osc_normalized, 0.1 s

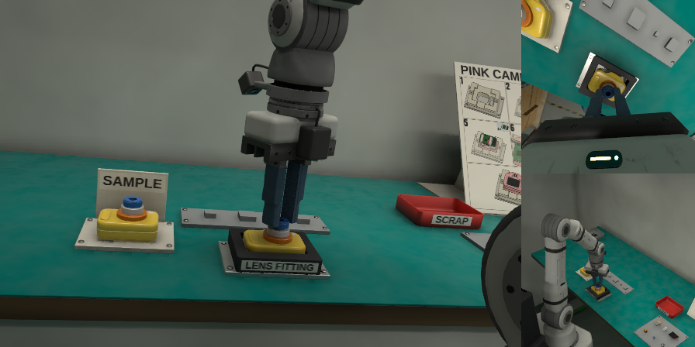R 400 28 63, 0 0 -100, 27 -96 0, 21. Camera -88 339 262, 84 -48 -25, -46 -88 12

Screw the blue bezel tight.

[0.000, 0.000, 0.000, -0.001, 0.000, -0.331, 0.75]
